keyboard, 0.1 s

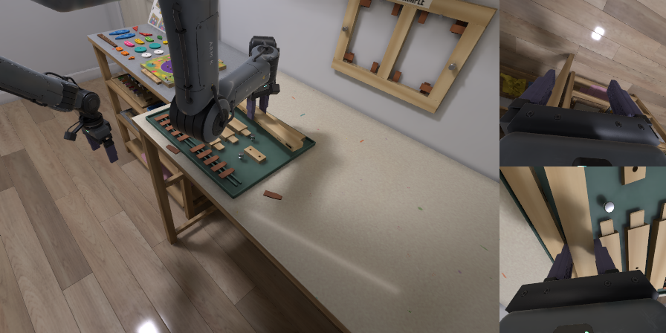R 54 528 805, 0 100 0, -80 0 -60, 40. L -480 701 767, 0 100 0, -81 0 58, 94. Base. Camera 1395, 4 69 72, 100 -6 0

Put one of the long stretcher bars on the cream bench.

R> d15 s19 e3 x12
